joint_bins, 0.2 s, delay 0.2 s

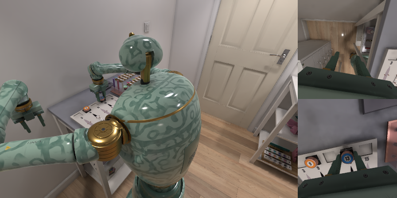R joints 97 21 -77 94 128 -125 116, 526 -65 42, -1 1 -100, -1 -100 -1, 37. L joints 108 55 -85 96 134 -121 72, 547 313 81, 0 0 -100, -19 -98 0, 50. Torso joints 206. Base. Camera -169 420 625, 44 -68 -59, -82 -57 3

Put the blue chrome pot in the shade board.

126 128 128 127 125 129 126 51 128 128 128 128 128 128 128 115 128 128 128 128
